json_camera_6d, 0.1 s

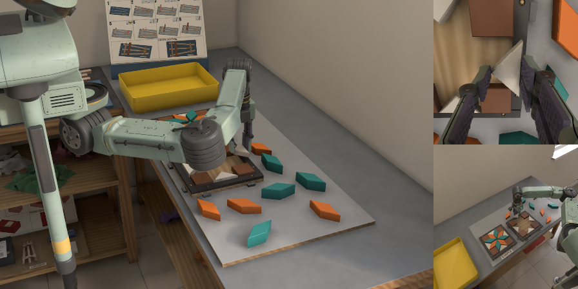R 69 2 1627, 2 87 49, 93 -20 31, 37. Base. Camera 886, -1 -87 -49
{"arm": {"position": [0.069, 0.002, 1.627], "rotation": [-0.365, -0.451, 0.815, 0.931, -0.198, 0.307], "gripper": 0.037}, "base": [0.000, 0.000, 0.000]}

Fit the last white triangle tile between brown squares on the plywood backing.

{"arm": {"position": [0.060, 0.008, 1.626], "rotation": [-0.364, -0.452, 0.814, 0.931, -0.191, 0.310], "gripper": 0.029}, "base": [0.000, 0.000, 0.000]}
